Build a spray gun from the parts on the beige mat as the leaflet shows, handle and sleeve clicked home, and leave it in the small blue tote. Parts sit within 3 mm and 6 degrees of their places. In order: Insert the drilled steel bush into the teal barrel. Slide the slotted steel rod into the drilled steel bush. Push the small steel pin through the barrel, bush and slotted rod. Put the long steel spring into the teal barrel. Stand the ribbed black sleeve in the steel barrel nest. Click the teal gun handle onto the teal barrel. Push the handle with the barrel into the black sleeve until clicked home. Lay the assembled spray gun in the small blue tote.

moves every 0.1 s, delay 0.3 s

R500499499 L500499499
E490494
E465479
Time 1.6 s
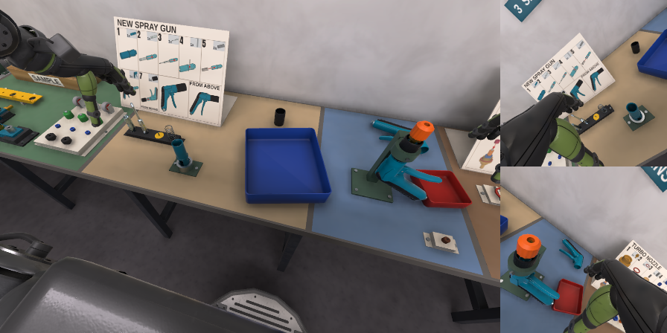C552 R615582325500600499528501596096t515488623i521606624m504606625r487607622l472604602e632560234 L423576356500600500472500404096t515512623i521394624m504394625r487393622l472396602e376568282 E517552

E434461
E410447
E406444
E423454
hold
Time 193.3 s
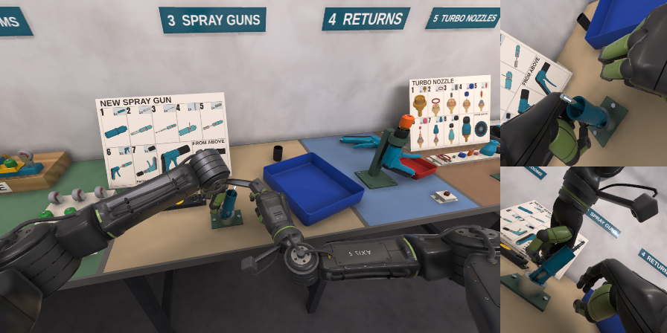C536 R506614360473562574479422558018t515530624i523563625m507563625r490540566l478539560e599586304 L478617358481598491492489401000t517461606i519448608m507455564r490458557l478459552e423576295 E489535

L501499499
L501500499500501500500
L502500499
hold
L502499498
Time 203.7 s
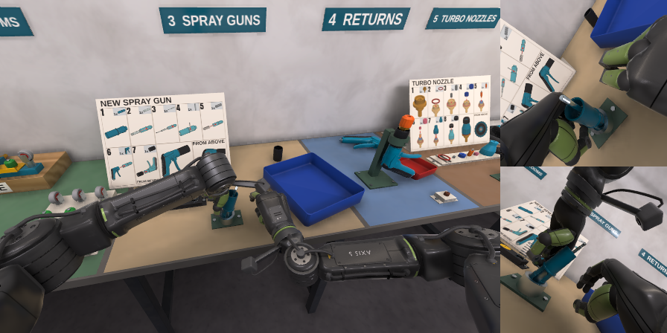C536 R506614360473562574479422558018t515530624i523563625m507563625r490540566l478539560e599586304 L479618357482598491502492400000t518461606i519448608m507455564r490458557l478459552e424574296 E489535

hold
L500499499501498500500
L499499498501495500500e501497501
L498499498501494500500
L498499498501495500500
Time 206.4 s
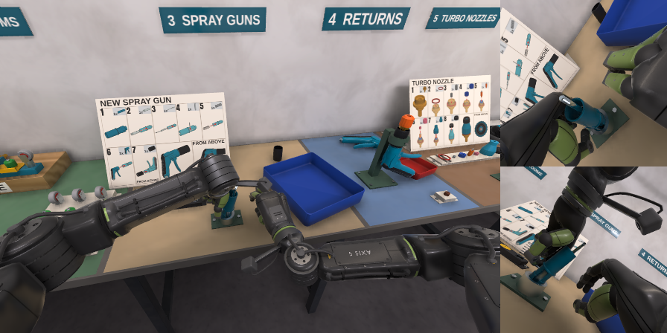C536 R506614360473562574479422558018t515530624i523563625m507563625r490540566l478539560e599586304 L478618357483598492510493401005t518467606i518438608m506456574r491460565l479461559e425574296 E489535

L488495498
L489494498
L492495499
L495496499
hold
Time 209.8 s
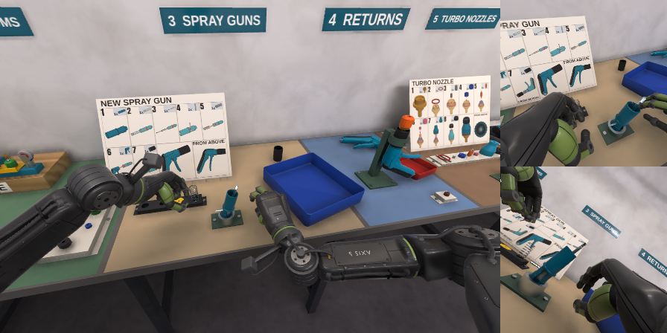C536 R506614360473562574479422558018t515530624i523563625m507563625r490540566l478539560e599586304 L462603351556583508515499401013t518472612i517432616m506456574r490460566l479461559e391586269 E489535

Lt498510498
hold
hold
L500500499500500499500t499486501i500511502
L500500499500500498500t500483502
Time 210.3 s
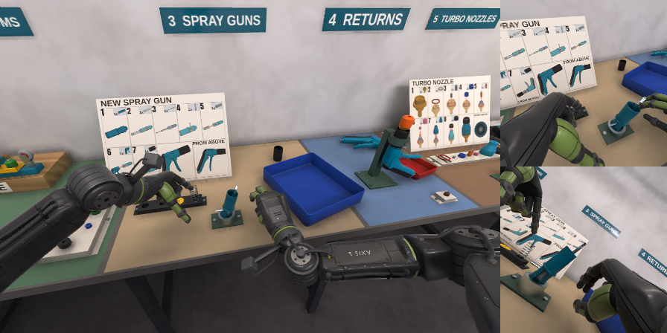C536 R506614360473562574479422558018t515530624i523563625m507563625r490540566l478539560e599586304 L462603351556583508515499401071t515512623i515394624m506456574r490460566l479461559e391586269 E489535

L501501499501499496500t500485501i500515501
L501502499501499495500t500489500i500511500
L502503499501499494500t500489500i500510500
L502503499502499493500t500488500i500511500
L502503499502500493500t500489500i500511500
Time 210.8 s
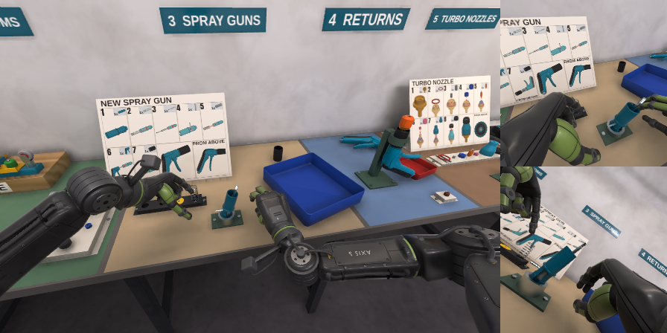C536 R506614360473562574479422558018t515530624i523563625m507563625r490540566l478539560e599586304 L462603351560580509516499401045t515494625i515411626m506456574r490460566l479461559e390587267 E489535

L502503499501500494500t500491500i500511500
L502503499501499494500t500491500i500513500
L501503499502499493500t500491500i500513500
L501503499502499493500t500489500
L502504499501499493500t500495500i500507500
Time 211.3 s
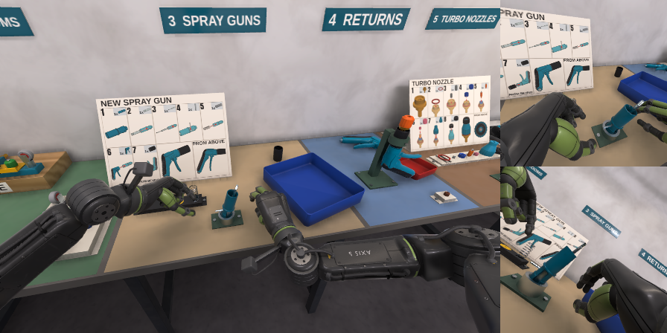C536 R506614360473562574479422558018t515530624i523563625m507563625r490540566l478539560e599586304 L464605351569572512517499402020t515478625i515428626m506456574r490460566l479461559e390592264 E489535

L503504499501499493500t500495500e499504495
L502503499501500494500t500497499i501506499e499504495
L502503499502500494500i500501499
L502503499502499493500
L502503499501499493500
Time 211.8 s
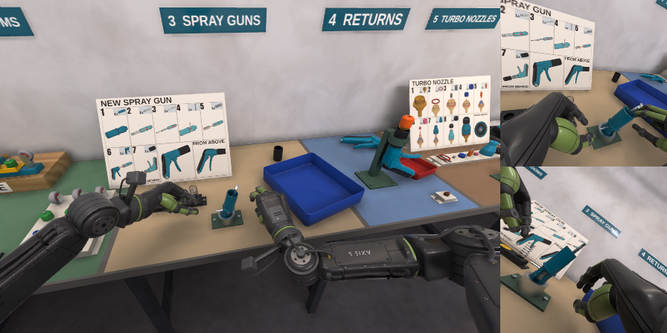C536 R506614360473562574479422558018t515530624i523563625m507563625r490540566l478539560e599586304 L465607351577562514519500402004t515468625i516440626m506456574r490460566l479461559e389595260 E489535

L502503499501499493500
L503504499501499494500
L503503499502500494500
L502503499502500494500
L502503499501499494500
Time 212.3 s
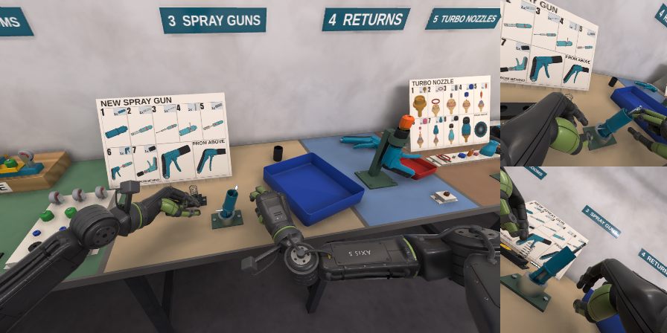C536 R506614360473562574479422558018t515530624i523563625m507563625r490540566l478539560e599586304 L466609351584552517520500402003t515466624i516440625m506456574r490460566l479461559e390599257 E489535

L502502499501499495500
L501501500
hold
hold
hold
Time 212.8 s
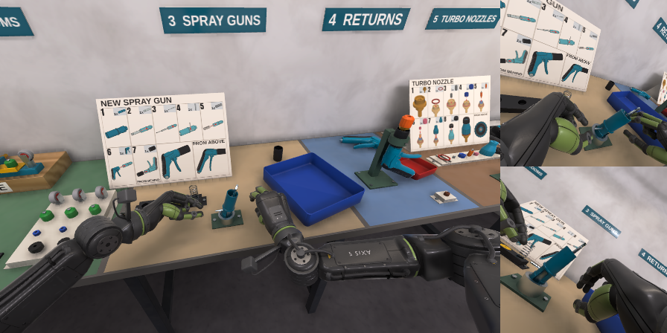C536 R506614360473562574479422558018t515530624i523563625m507563625r490540566l478539560e599586304 L467610351588544519521500402003t515466624i516440625m506456574r490460566l479461559e391602255 E489535

L501500499
L503501499
L505503500
L507505500
L508507500
L508507501
L508506501
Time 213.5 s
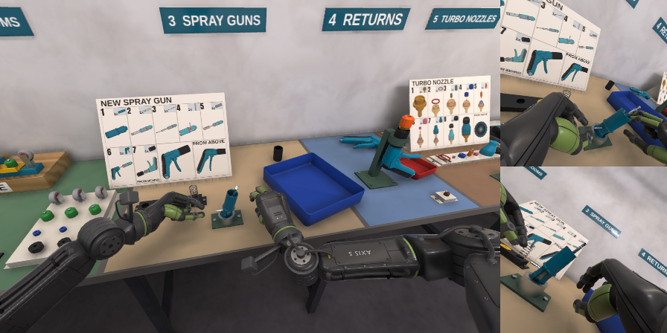C536 R506614360473562574479422558018t515530624i523563625m507563625r490540566l478539560e599586304 L469612351588544519521500402003t515466624i516440625m506456574r490460566l479461559e393603255 E489535

L507506501
L505505500
L503502500
L502500499
hold
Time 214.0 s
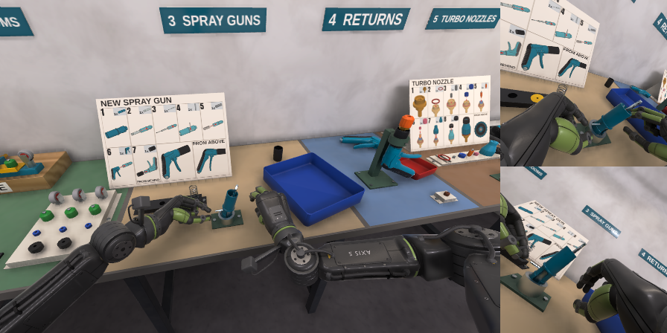C536 R506614360473562574479422558018t515530624i523563625m507563625r490540566l478539560e599586304 L473616352588544519521500402003t515466624i516440625m506456574r490460566l479461559e396606256 E489535

L500499499
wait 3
L500498499
L501498499
L502497498
L503496498
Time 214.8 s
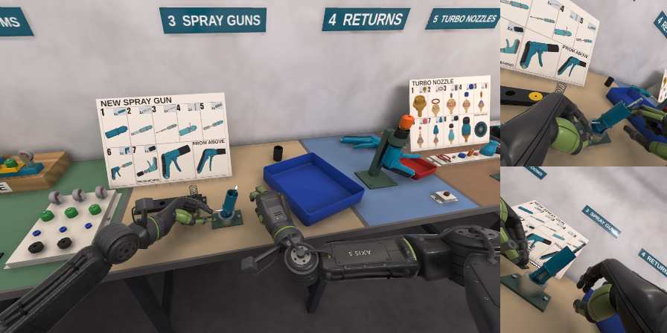C536 R506614360473562574479422558018t515530624i523563625m507563625r490540566l478539560e599586304 L473616352588544519521500402003t515466624i516440625m506456574r490460566l479461559e396607257 E489535

L503497499
L503498499
L502498499
L501498499
L501498499
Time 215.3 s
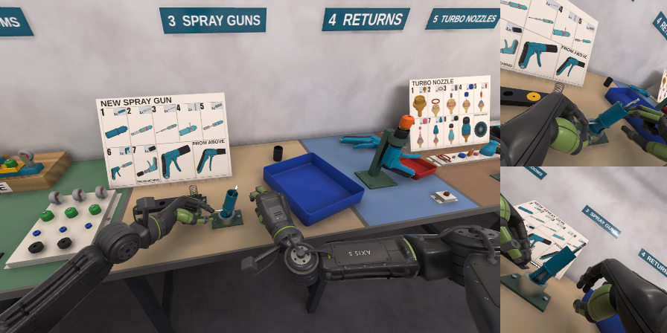C536 R506614360473562574479422558018t515530624i523563625m507563625r490540566l478539560e599586304 L475615352588544519521500402003t515466624i516440625m506456574r490460566l479461559e397607257 E489535

L501497500
hold
L500497499
hold
L500498499
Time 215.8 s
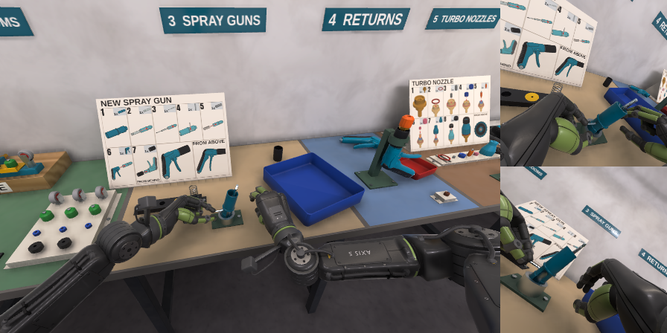C536 R506614360473562574479422558018t515530624i523563625m507563625r490540566l478539560e599586304 L475615352588544519521500402003t515466624i516440625m506456574r490460566l479461559e397607257 E489535

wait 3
L499500499
L498501499
L498501499
L499501499
L500502499
L501501499
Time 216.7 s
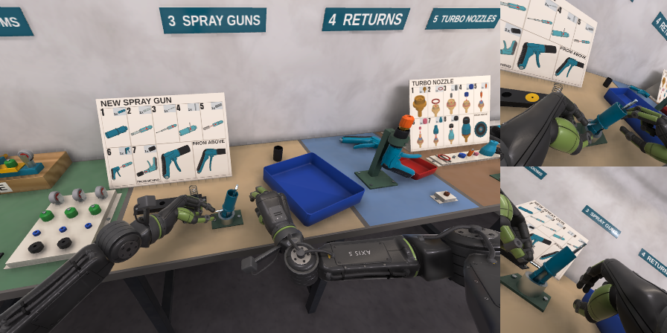C536 R506614360473562574479422558018t515530624i523563625m507563625r490540566l478539560e599586304 L475615352588544519521500402003t515466624i516440625m506456574r490460566l479461559e397607257 E489535

L502499499
hold
L501498500
L501498500
hold
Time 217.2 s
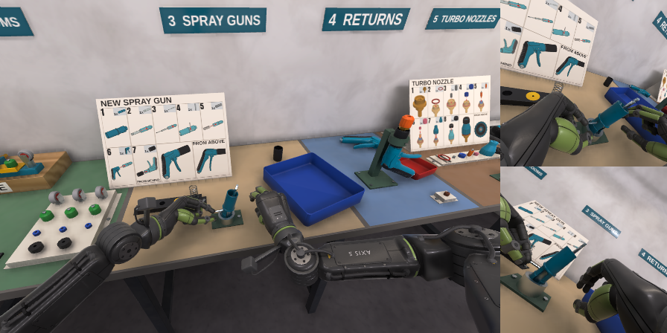C536 R506614360473562574479422558018t515530624i523563625m507563625r490540566l478539560e599586304 L475616352588544519521500402003t515466624i516440625m506456574r490460566l479461559e397607257 E489535

hold
L501499499
hold
L501498499
Li500499501
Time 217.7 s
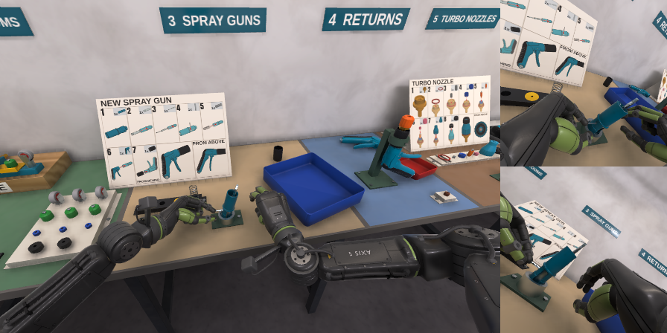C536 R506614360473562574479422558018t515530624i523563625m507563625r490540566l478539560e599586304 L476615352588544519521500402003t515466624i516440625m506456574r490460566l479461559e397607257 E489535

L502498499
hold
hold
hold
hold
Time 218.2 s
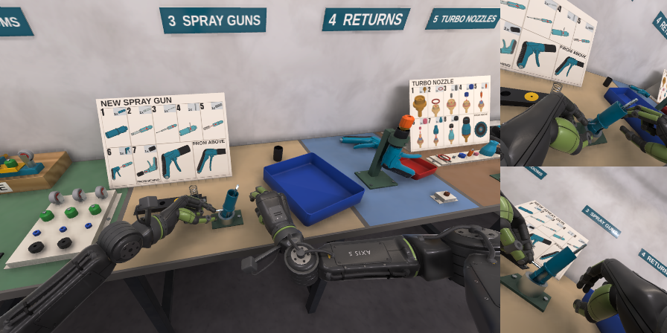C536 R506614360473562574479422558018t515530624i523563625m507563625r490540566l478539560e599586304 L476615352588544519521500402003t515466624i516440626m506456574r490460566l479461559e398608257 E489535

L501499499
L501498499
hold
L501498499
L501498499i500499500
L501497499i499499500
L501497500
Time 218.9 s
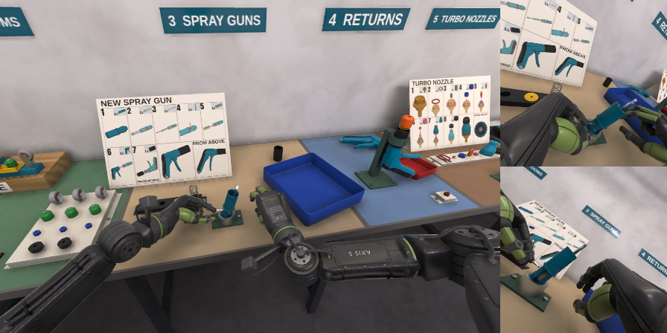C536 R506614360473562574479422558018t515530624i523563625m507563625r490540566l478539560e599586304 L476615352588544519521500402003t515466624i516440626m506456574r490460566l479461559e398607257 E489535

L501497500
L501498499
L501498499
hold
hold
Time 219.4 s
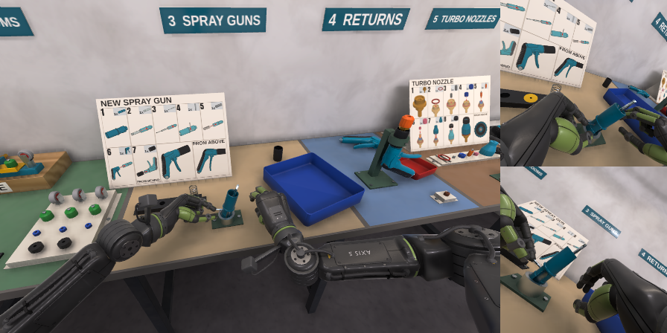C536 R506614360473562574479422558018t515530624i523563625m507563625r490540566l478539560e599586304 L476614352588544519521500402003t515466624i515440626m506456574r490460566l479461559e398607258 E489535

L501499499
hold
R501496500500499500500
R503492500500498499500 Li500499500
R507485501500495498500e513483497
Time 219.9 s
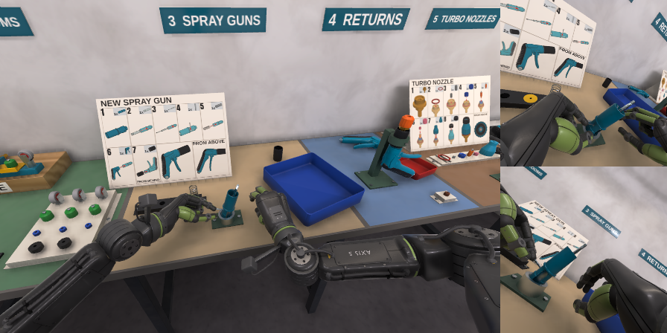C536 R506614360473562574479422558018t515530624i523563625m507563625r490540566l478539560e599586304 L476613352588544519521500402003t515466624i515440626m506456574r490460566l479461559e398607258 E489535

R511478502499492497500e520474494
R513472502497489495500
R513469500497486493500
R511468499497483492500
R509470498496480491500
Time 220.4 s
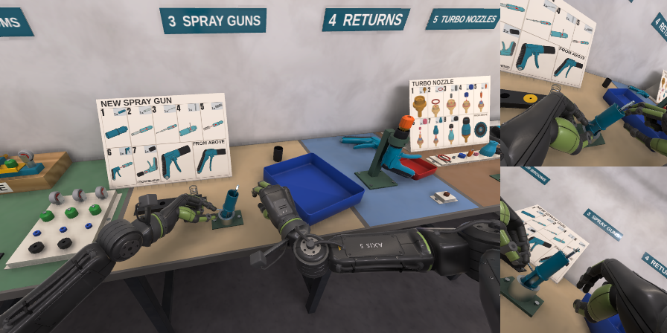C536 R509607361469564570471423557018t515530624i523563625m507563625r490540566l478539560e607577301 L476614352588544519521500402003t515466624i516440625m506456574r490460566l479461559e398607258 E489535

R507472497495480491500
R506473496496481492500
R504476496496482492500 Li499498500
R503480496497485494500
R502481497498488495500
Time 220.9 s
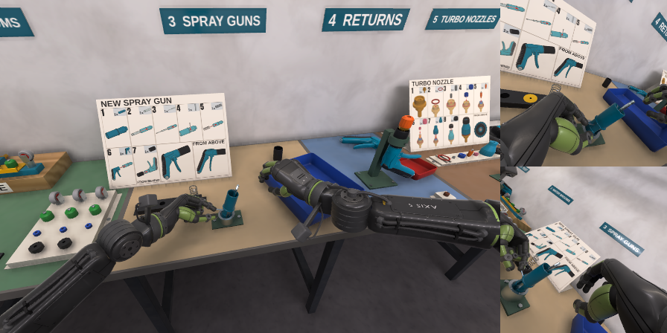C536 R514592360460574554441434547018t515530624i523563625m507563625r490540566l478539560e618558293 L476614352588544519521500402003t515466624i516440625m506456574r490460566l479461559e398607258 E489535

R501483497498488495500
R502483500499490496500
R503485500499493497500
R503491499498495497500e492478498 Li499500500
Re497492499
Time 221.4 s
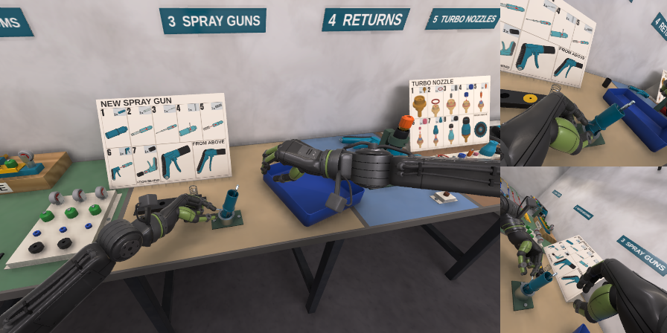C536 R515583358456581539424443532018t515530624i523563625m507563625r490540566l478539560e615535292 L476614352588544519521500402003t515466624i515439625m506456574r490460566l479461559e397607258 E489535

R501500499
hold
hold
Rt500499500i500501500
Rt500491502i500511503m499494496 Li500499501
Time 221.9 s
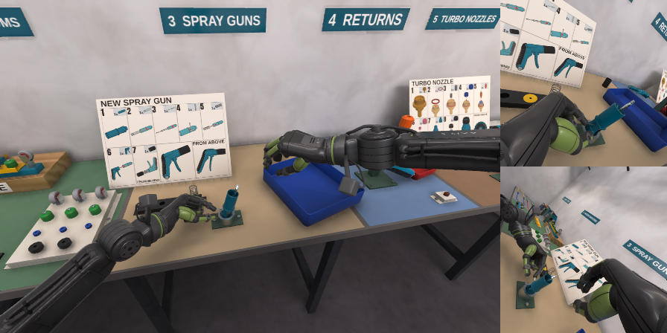C536 R517580358456583535421446529018t515530624i523563625m507563625r490540566l478539560e613529291 L476614352588544519521500402003t515466624i516440625m506456574r490460566l479461559e398607258 E489535

Rt500479502i498522502m498482478
Rt500467500i494535499m499480461
Rt500467497i495528497m499488459
Ri494519496m501498474 Li499500500
Ri496507497m501501488
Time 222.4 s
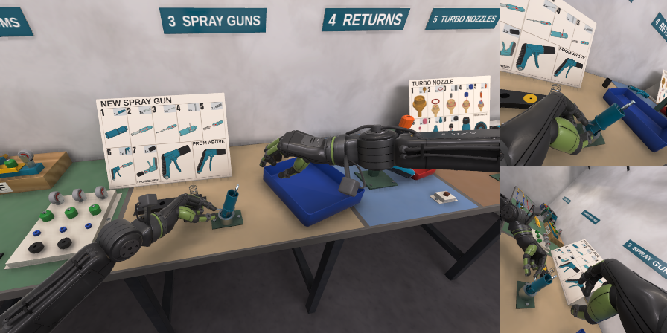C536 R516580358456583535421446529041t515510627i522586628m505545603r490540566l478539560e613529291 L476614352588544519521500402003t515466624i516439626m506456574r490460566l479461559e398607258 E489535

hold
Ri499502499m501500498
Rt500509501i499495500
R499499499500499499500t500511501i500489500
R497499499500498499500t500514501i500490500
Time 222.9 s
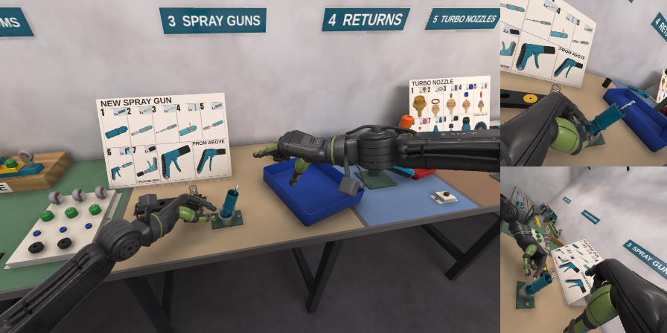C536 R516580358456583535421446529069t515488623i515602625m506543575r490540566l478539560e613529291 L476614352588544519521500402003t515466624i515440626m506456574r490460566l479461559e398607258 E489535

R495499499500496498500t500512500i500494499
R494500499499494497500t500512500i500492499
R493500500499493497500t500512500i500489500
R492499500499493497500t500511500i500489500
R492500500499493497500t500510500i500488500
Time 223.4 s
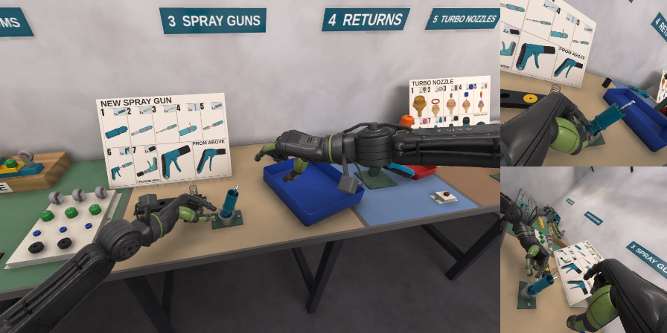C536 R515581358457584532418449524043t515507625i515588626m507543575r490540566l478539560e610526293 L476614352588544519521500402003t515466624i515440626m506456574r490460566l479461559e397607258 E489535

R492500499498493497500t500509500i500488500
R492500499498493496500t500509500i500487500
R492500500499493496500t500510500i500494500e488496508
R492500500499493497500t500504500i500495500e489500509
R492500499499493497500t500504500e488499509 Li500499499
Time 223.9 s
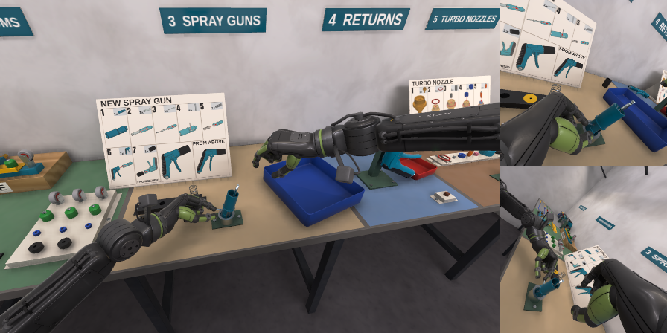C536 R511582358458588524412454514018t515523625i515569626m507543575r490540566l478539560e602520297 L476614352588544519521500402003t515466624i515440626m506456574r490460566l479461559e398607258 E489535

R492499499499492497500t500503499i500494499m500500499e487498509
R492500499499492497500t500502500i500499500e487500509 Li499498500
R492500500498493497500t500501500e487501509
R492500500499493496500e488501509
R492500499499493496500i500501500e488501509
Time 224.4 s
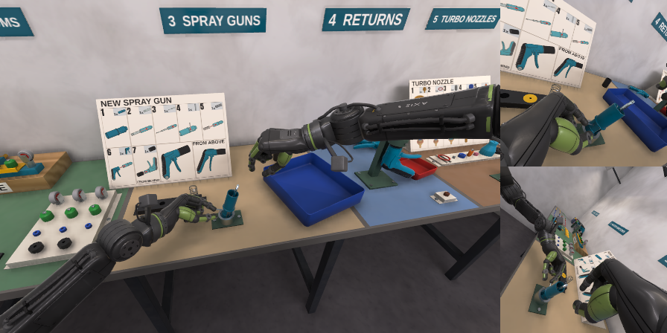C536 R506582358461591516408460502008t515530624i515562625m507543574r490540566l478539560e595520301 L476614352588544519521500402003t515466624i516440625m506456574r490460566l479461559e398607258 E489535

R492500499499493497500e487502509
R492500499498493497500e487503509
R492500499499493497500e487504509
R492501499499493497500e487504509
R492501500499493497500e487505509
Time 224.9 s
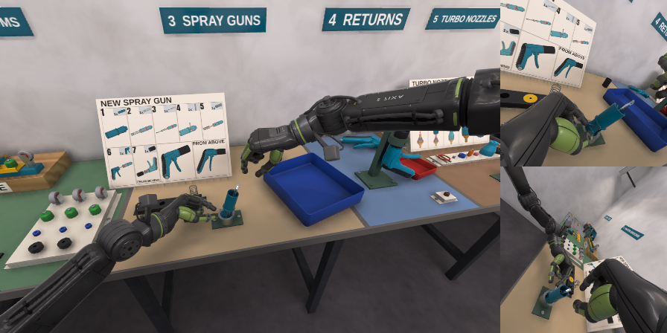C536 R502583357465593508406466491009t515530625i515563626m507543574r490540566l478539560e589521306 L476614352588544519521500402003t515466624i515439625m506456574r490460566l479461559e398607258 E489536

R493501500499494497500e489506509
R493502499499496498500e491506507 Li500500501
R494503499500497499500e493506506
R494503499500498499500e495507505
R495504499e496507505
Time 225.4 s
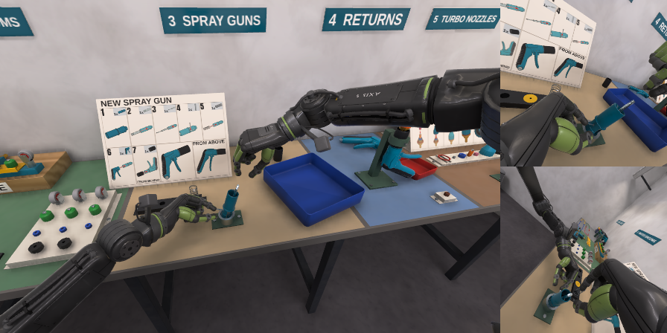C536 R498585357469595503406471481009t515530625i515563626m507543574r490540566l478539560e583523310 L476614352588544519521500402003t515466624i515439625m506456574r490460566l479461559e398607258 E489535

R495504499e498507504
R496504498500500500500e499507504 Li500500499
R496504498e499507504
R497503499e500507503
R498501499e500506503 Li499499500
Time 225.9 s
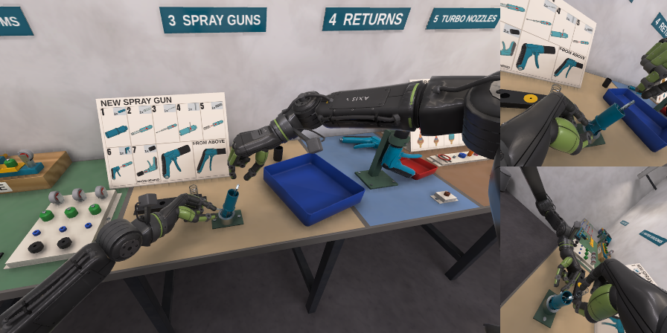C536 R496587357470596502406471479009t515530625i515563626m507543574r490540566l478539560e582526312 L476613352588544519521500402003t515466624i516440626m506456574r490460566l479461559e398607258 E489535

R500500499
hold
hold
hold
R500500499 Li499498501
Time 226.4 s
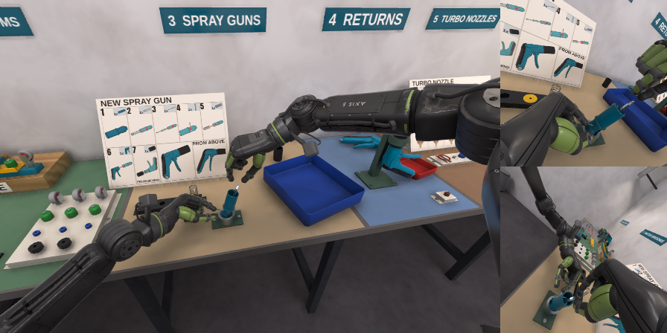C536 R495588357470596502406471479009t515530625i515563626m507543574r490540566l478539560e582528313 L476614352588544519521500402003t515466624i516440625m506456574r490460566l479461559e398607258 E489535

R500501499
R501503498
R501505498
R501507499
R500507499
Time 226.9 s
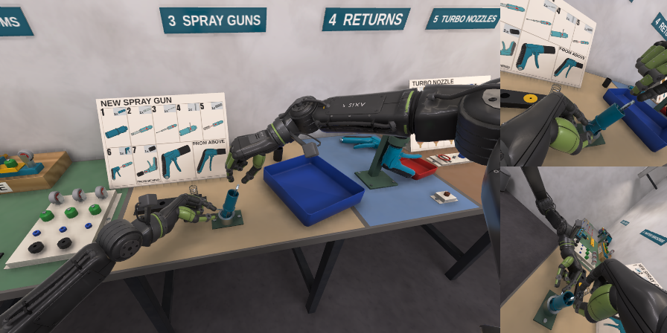C536 R495589357470596502406471479009t515530625i515563626m507543574r490540566l478539560e582529313 L476614352588544519521500402004t515466624i515439626m506456574r490460566l479461559e398607258 E489535

R499507499 Li499500500
R499506499
R499505499
R499503499
Li500500499
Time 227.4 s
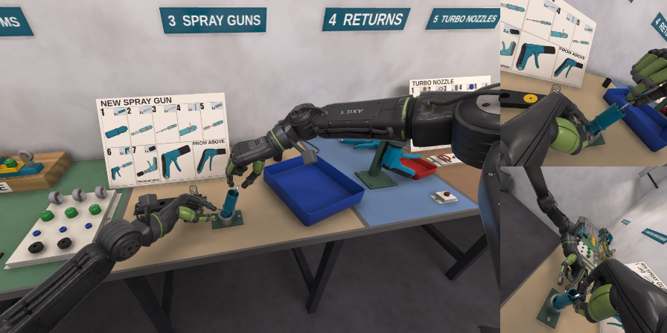C536 R494593357470595502406471479009t515530625i515563626m507543574r490540566l478539560e582531314 L476614352588544519521500402003t515466624i515439626m506456574r490460566l479461559e398607258 E489535

hold
hold
hold
Rt500506500i501495500
hold
